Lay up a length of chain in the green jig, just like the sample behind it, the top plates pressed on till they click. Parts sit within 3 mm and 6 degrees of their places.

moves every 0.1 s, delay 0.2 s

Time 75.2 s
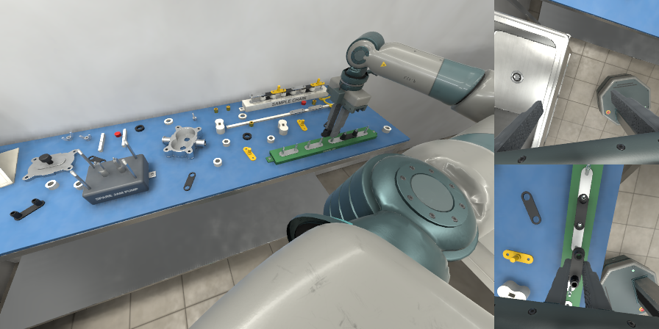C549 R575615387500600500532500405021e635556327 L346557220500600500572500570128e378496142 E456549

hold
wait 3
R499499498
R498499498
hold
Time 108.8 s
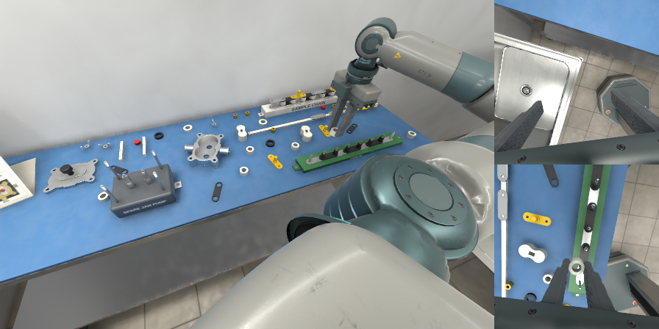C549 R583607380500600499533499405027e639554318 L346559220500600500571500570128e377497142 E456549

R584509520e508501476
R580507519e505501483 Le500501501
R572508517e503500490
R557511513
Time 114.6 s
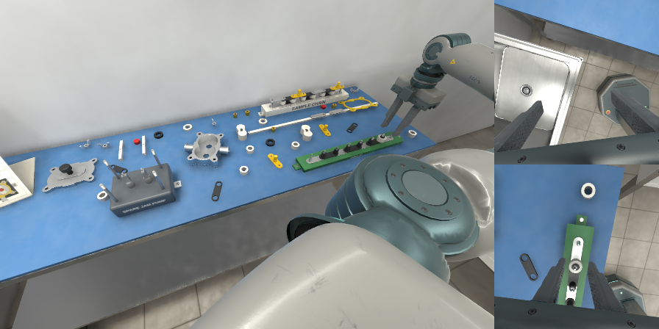C549 R634613393500600500532500405042e643552309 L346557220500600500572500570128e378496142 E456549

R571502521e490496528
R562507517e489497529
R547514512e490501524
R532515508
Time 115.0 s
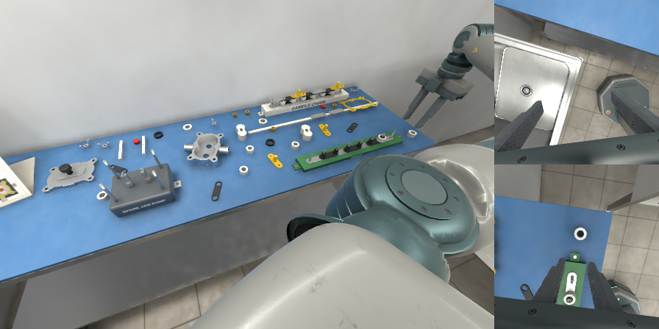C549 R656613400499600499532500405042e639552318 L346557220500600500572500570128e377496142 E456549

R517513504
R508509501
hold
hold
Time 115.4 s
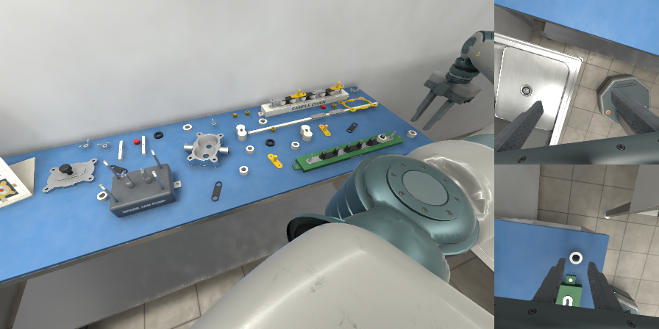C549 R664619402500600500532500405042e637553322 L346558220500600500572500570128e377496141 E456549

hold
R500503499
R500508499
R500514500
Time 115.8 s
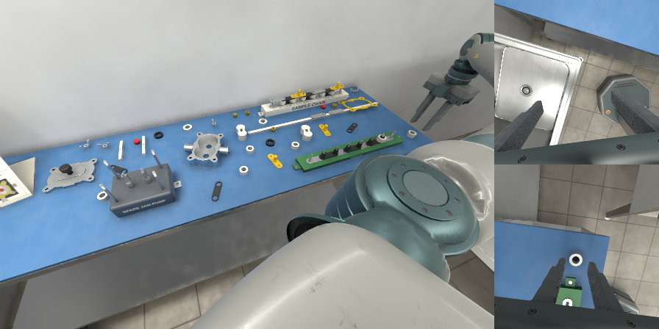C549 R665619402501600500532500405042e637553322 L346558220500600500572500570128e377496142 E456549

R500519500
R500521500
R499520499
R499515499
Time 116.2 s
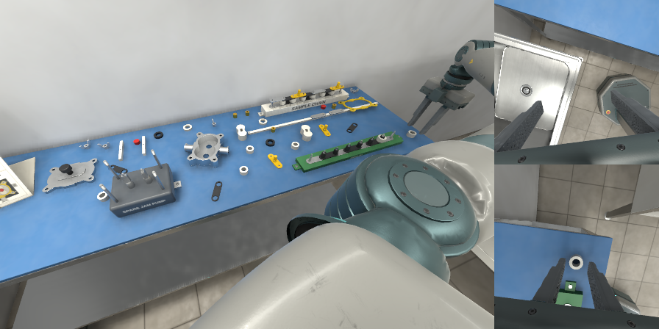C549 R665626403501600500532500405042e637555323 L346558220500600500572500570128e377496142 E456549

R500510498
hold
hold
R500499499
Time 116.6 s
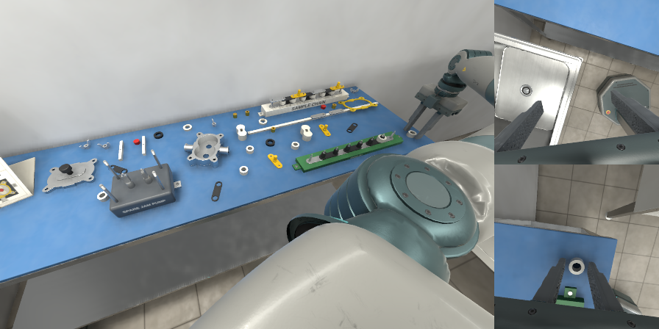C549 R665630403501600500532500405042e637556323 L346558220500600500572500570128e377496142 E456549

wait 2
R500499499500500500460
R500499499500500500460
R500499499500500500460
hold
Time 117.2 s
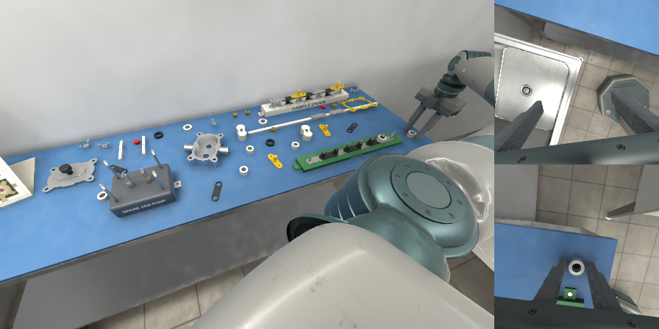C549 R665630403501600500532499405026e637556323 L346558220500600500572500570128e377496142 E456549

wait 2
R500497498
R500494498
R499485498e501500497
R498473498
R488462495
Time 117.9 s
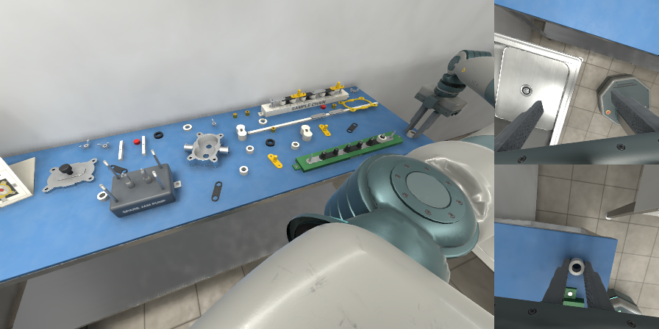C549 R664629403501600500532499405026e637556322 L346558220500600500572500570128e377496142 E456549

R472457489
R453460482e512492472
R437470477e512497469
R427482474500500501500e511502471
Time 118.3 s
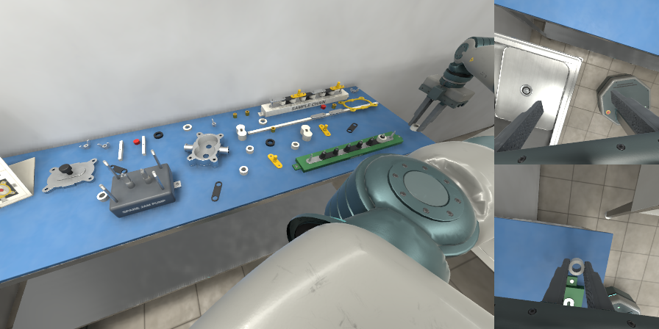C549 R659618401501600500532500405026e639552317 L346558220500600500572500570128e377496141 E456549

R421491472e508503476 Le499499500
R422497472e506504482
R427498474e503503489 Le499497499
R441503478e501504496
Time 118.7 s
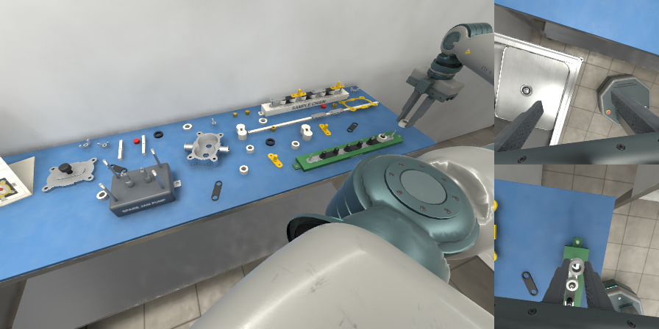C549 R632611392502600501533500405026e643552308 L346557220500600500572500570128e377496142 E456549

R457507484
R474511490
R487510495
R495507498
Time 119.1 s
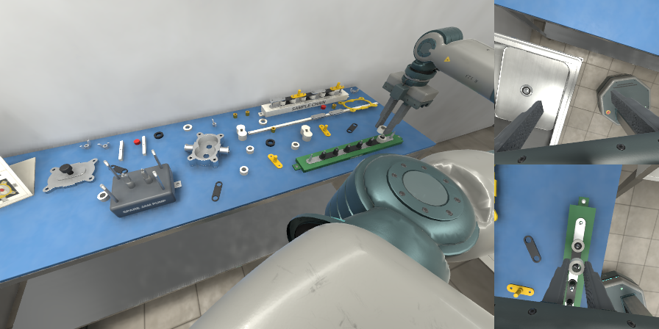C549 R616614387501600500532500405026e643554307 L346558220500600500572500570128e377496142 E456549

hold
hold
hold
hold
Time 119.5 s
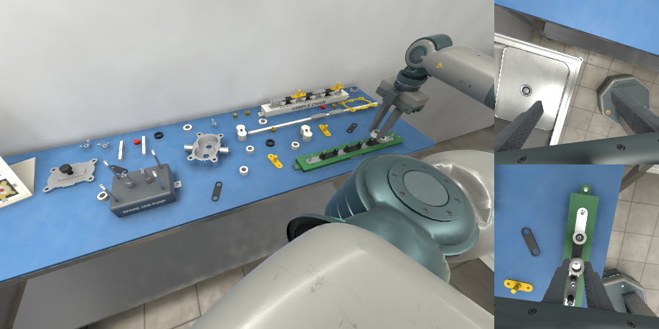C549 R615616386500600500532500405026e643554307 L346558220500600500572500570128e377496142 E456549

R500500499
R500502499
R500504499
R500505499
R500506499
R500506499
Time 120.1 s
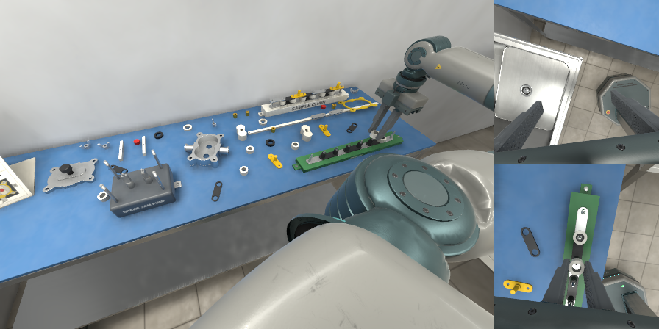C549 R615617386500600500532500405026e643554307 L346558220500600500572500570128e377496142 E456549

R501506499
R501506499
R501506499
R500506499
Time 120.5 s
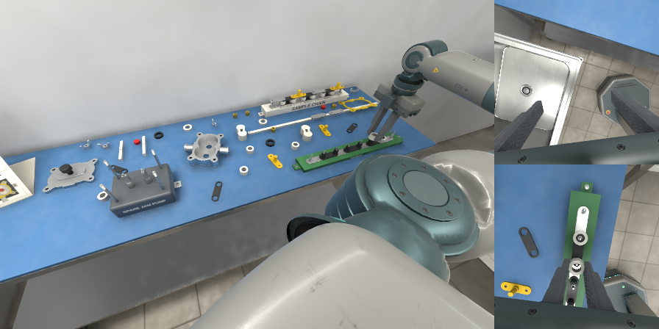C549 R615620386500600500532500405026e643555307 L346558220500600500572500570128e377496142 E456549

R500506499
R500505499
R500505499
R500505499e500505499
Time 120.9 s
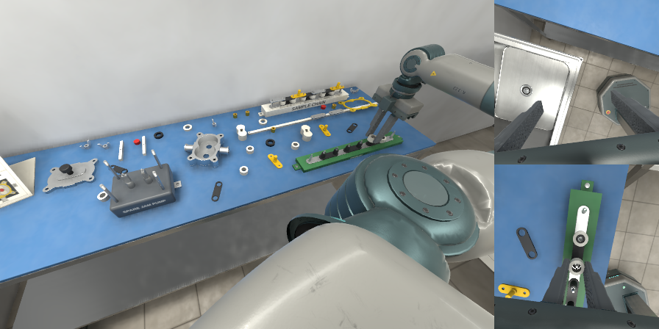C549 R615622386500600500532500405026e643555307 L346558220500600500572500570128e377496142 E456549

R501506499
R501506499
R501506499
R500504498
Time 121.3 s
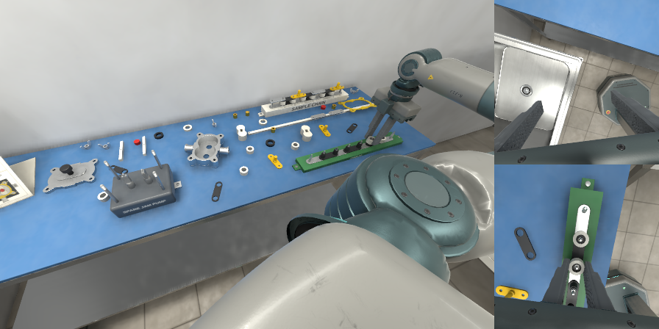C549 R615624387500600500532500405026e643556307 L346558220500600500572500570128e377497142 E456549

R500503498
hold
hold
hold
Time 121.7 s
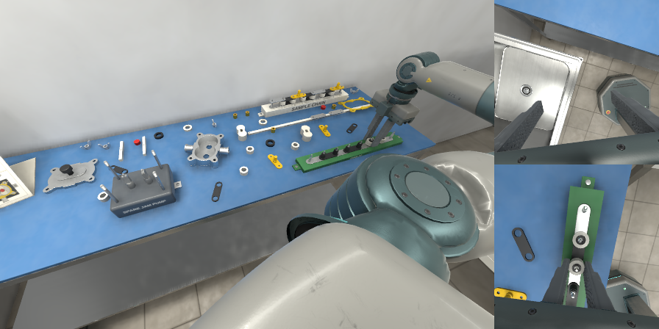C549 R615626386501600500532500405026e643557307 L346559220500600500572500570128e377497142 E456549

R500499499500500500516
hold
hold
hold
hold
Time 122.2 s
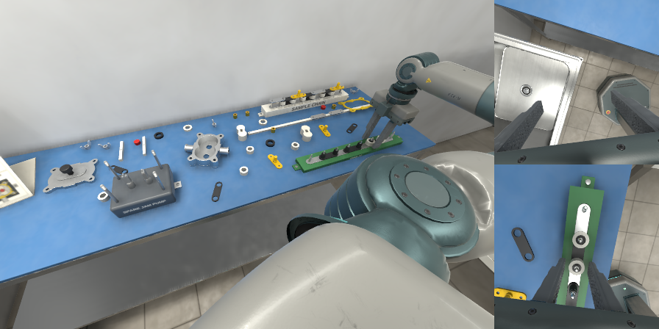C549 R615626386501600500532500405042e643556307 L346559220500600500572500570128e377497142 E456549

R501496499
R500491499
R499479499
R494469499e500497501
R478467499
R458472499
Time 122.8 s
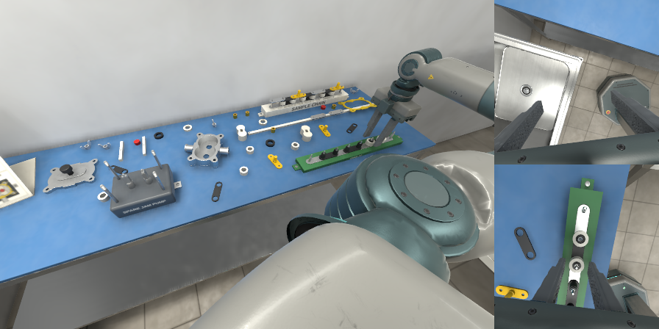C549 R614621386501600500532500405042e643555307 L346558220500600500572500570128e377497142 E456549

R437483499
R424491499e486497538
R417497499e483499543
R415499499e479499548
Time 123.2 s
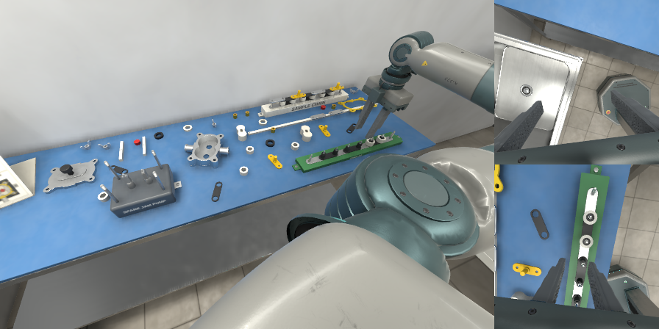C549 R597614387501600500532500405042e641554315 L346559220500600500572500570128e377497142 E456549

R415499499e474496553
R417500498e469495555
R422502498
R431506498
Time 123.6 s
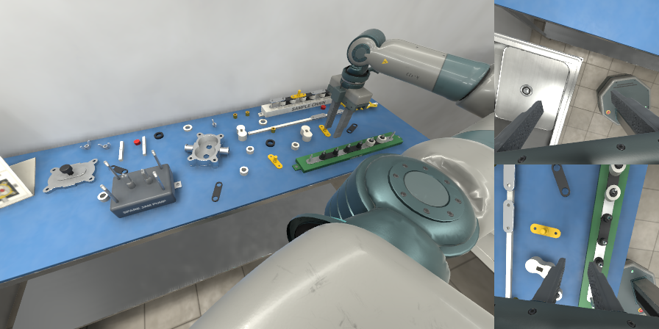C549 R565613387501600500532500405042e632552332 L346558220500600500572500570128e377496141 E456549

R447511499
R463515499
R480514499
R491511499
